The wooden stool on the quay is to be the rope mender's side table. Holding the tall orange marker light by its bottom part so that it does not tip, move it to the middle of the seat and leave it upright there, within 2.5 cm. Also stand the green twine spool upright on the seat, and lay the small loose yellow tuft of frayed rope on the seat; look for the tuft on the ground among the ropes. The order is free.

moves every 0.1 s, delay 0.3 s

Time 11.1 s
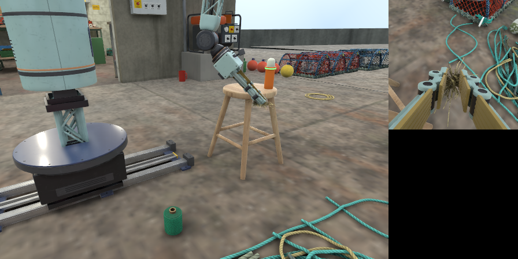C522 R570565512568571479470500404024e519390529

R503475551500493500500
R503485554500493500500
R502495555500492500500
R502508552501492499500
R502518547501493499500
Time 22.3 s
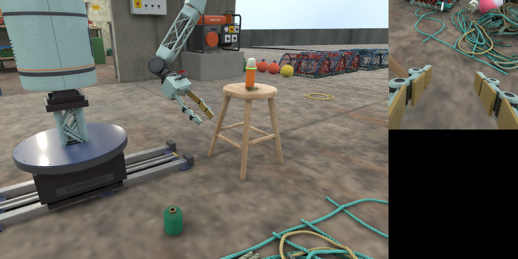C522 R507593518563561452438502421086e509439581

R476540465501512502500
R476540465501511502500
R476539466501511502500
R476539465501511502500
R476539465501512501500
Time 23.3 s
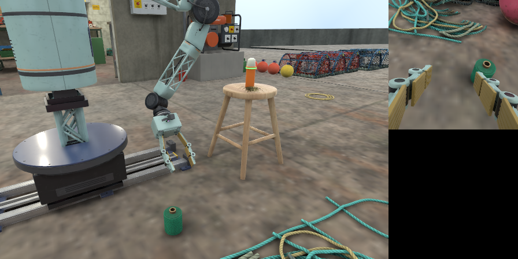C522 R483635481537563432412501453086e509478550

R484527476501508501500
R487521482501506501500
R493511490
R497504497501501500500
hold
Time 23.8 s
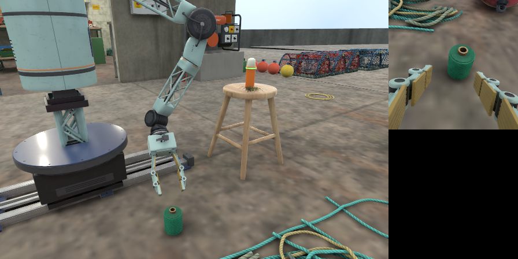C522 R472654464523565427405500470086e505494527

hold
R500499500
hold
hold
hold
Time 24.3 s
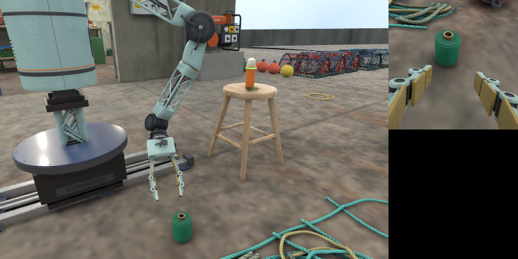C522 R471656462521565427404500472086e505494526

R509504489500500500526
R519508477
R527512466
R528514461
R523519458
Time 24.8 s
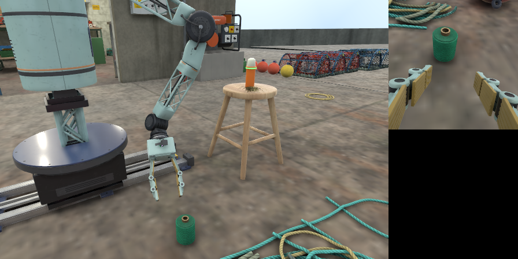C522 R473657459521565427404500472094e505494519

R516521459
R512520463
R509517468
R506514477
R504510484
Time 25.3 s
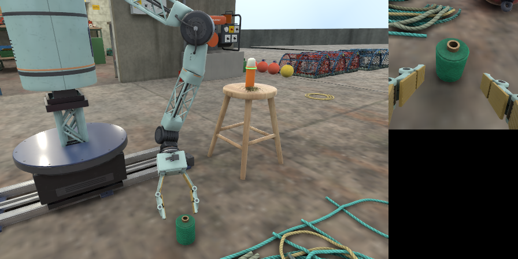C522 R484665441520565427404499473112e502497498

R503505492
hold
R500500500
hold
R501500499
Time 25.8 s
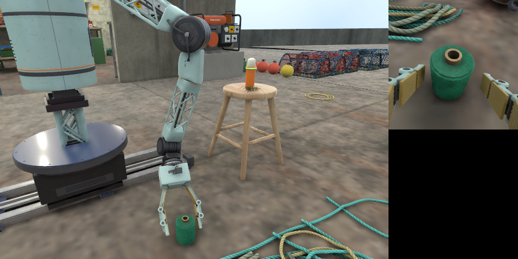C522 R488671430521565427404500472112e497501484

R504500497
R507500494
R506500495
hold
hold
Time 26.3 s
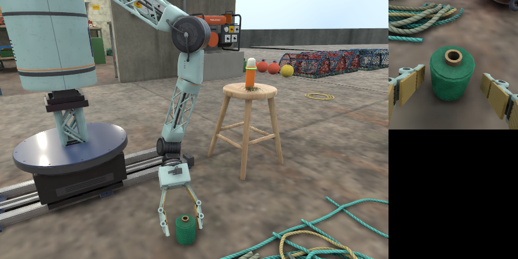C522 R488671429521565427404500472112e497501484

hold
R500500500500500500460
R500500500500500500460
R500500500500500500460
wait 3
R500500500500500500460
R500500500500500500460
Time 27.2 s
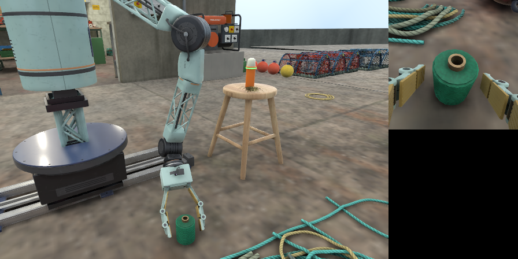C522 R490671428521565427404500472111e497500482

R500500500500500500460
R500500500500500500460
R500500500500500500490
R500500500500500500490
R500500500500500500490
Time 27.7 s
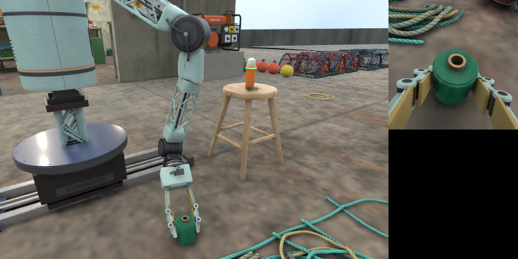C522 R490671428521565427404500472070e497500483

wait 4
R501486503500499500500
R503471507500497500500
R507457513500495500500
R509451519500494501500
R512450527499493501500
R514453532499492501500
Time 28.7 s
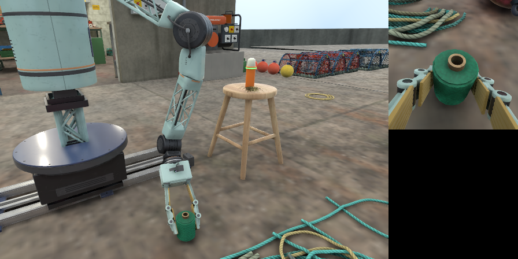C522 R490666430523566428405501470070e500496482

R516457536498491500500
R517459539498491500500
R518460541498491499500
R518461541499491500500
R518461541500490500500
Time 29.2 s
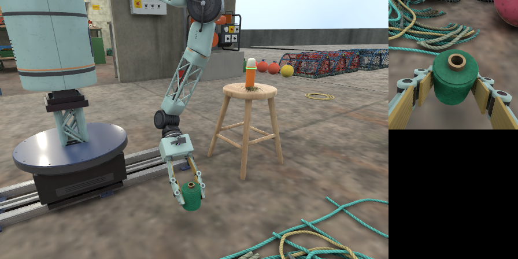C522 R496642444533567433410500456070e511475493

R518460541500490500500
R518460540499490499500
R518461540499491499500
R518461541499491499500
R518460541499490500500
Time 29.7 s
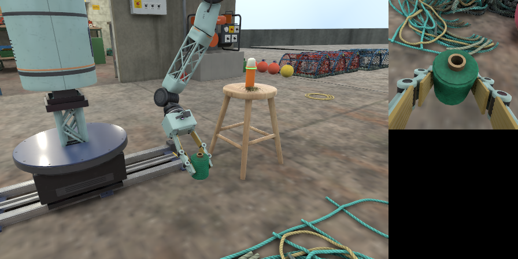C522 R504621465544566439419500442070e518458515

R518460540500490500500
R518460540500490500500
R518460541500490499500
R517460541500491499500
R517461540500491499500
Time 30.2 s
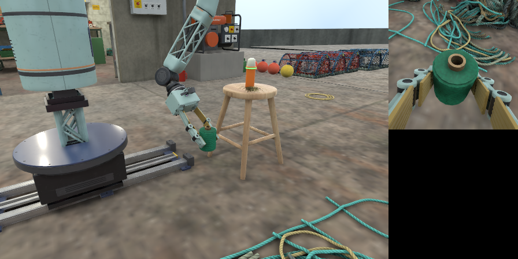C522 R513601486553566447430500429070e521439536

R518461540500490499500
R518461540500490499500
R517460541500490500500
R517460541500490500500
R517460540500490499500
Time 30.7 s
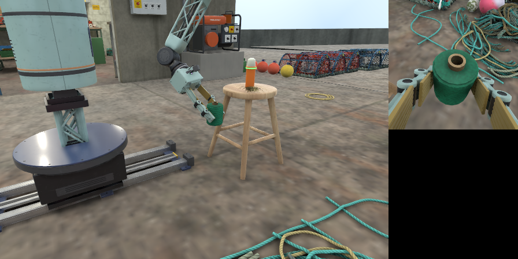C522 R521580507562566457443500418070e519418554

R518461540500490499500
R518462541500490499500
R518463542500491500500
R519465544500490500500
R520469546500490499500
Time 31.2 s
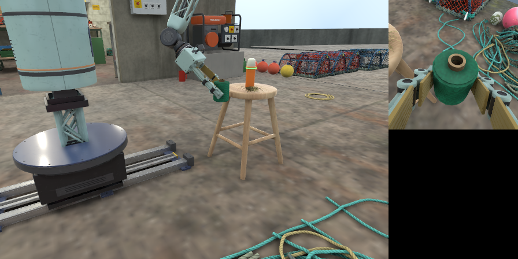C522 R530560528568566468458500409070e513394568

R520473548501490499500
R521481551501490499500
R521489552501490500500
R522498553501490500500
R521505551501490500500
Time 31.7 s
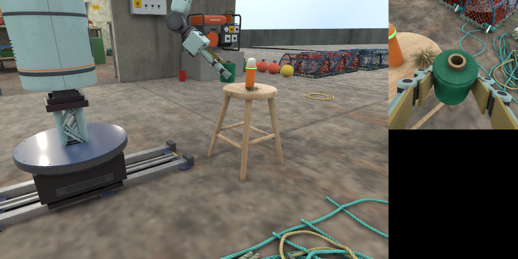C522 R539543552573566479473499404070e503373580

R519512545501491499500
R515517536501493499500
R510518525501495500500
R506516516501496500500
R503510507
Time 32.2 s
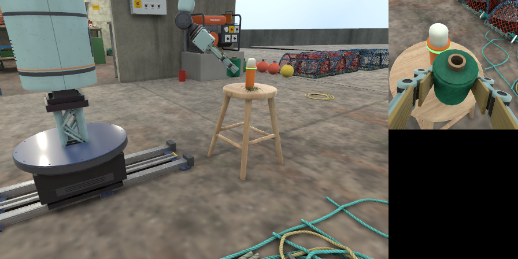C522 R550543578575566490488499401070e497370592

hold
R500500499
hold
R500501500
R501507502
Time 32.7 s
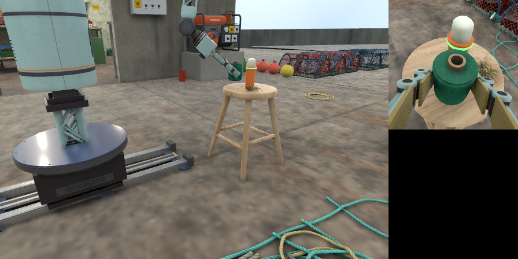C522 R553550586575565495494500400070e497376595

R502514504
R501518505
R500518504
R500514502
R500510500
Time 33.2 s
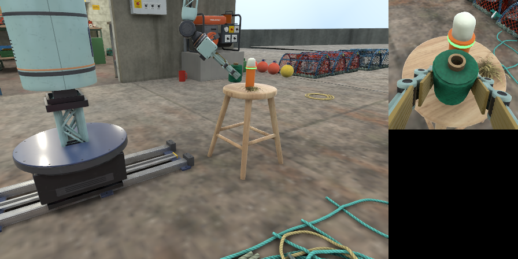C522 R554552587575566495493500400070e498379595

R499505500
R500502500
hold
hold
R500502500500500500534
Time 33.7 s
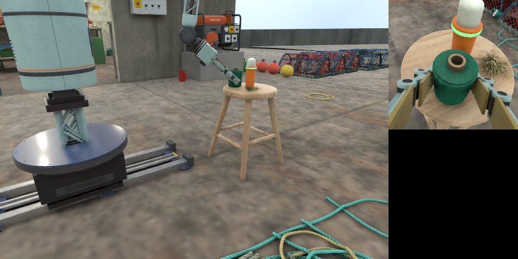C522 R554559588575565495494500400070e499386597

hold
hold
hold
hold
hold
hold
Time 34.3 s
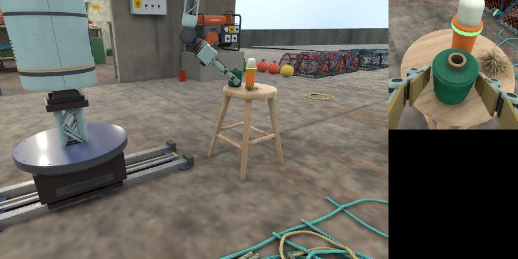C522 R554559588575565495494500400099e499386597

hold
R488491501
R475482502
R463472503
R460472502
R459470503
R463474503
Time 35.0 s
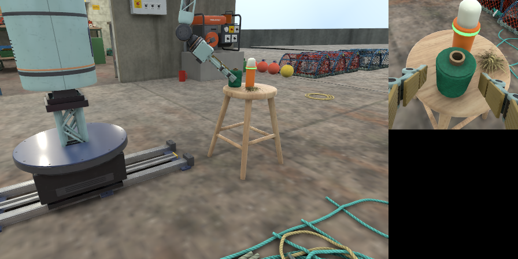C522 R547554589575565496494500400104e497383599

R470478503
R477484501
R487491501
hold
R500501500
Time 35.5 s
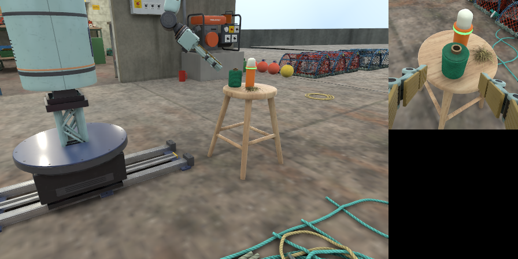C522 R527540590575566496494501400104e486370609

hold
hold
hold
hold
hold
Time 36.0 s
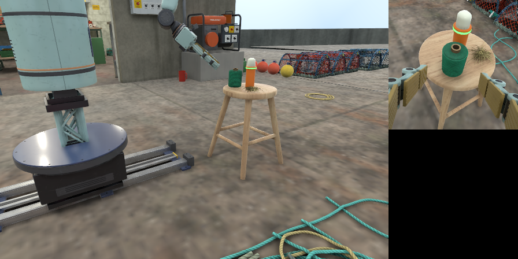C522 R526539590575565495494500400104e485369610

hold
hold
hold
hold
hold
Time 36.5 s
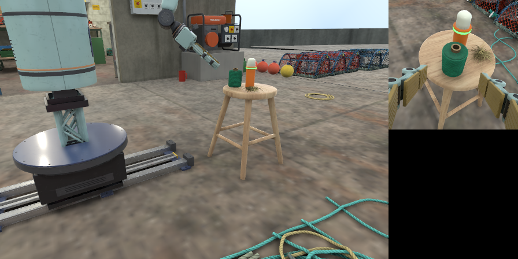C522 R526539590575565495494500400104e485369610

done
